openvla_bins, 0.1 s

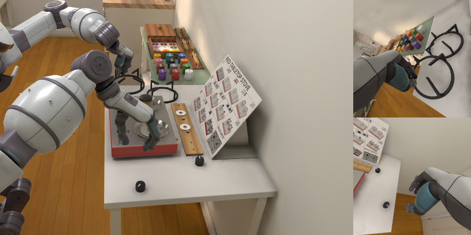R -117 69 1005, -8 84 53, 98 16 -11, 43, tips 22 26 153, 33 90 154, 9 89 154. L -272 -223 1669, -28 72 63, -57 40 -71, 0, tips 22 -48 153, 33 -67 155, 10 -67 153. Base. Camera 843, 8 -84 -53

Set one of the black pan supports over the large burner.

128 128 128 128 128 128 91 128 128 128 128 128 128 128 128 128 135 122 112 126 129 128 0 128 128 128 128 128 128 128 128 128 128 128 128
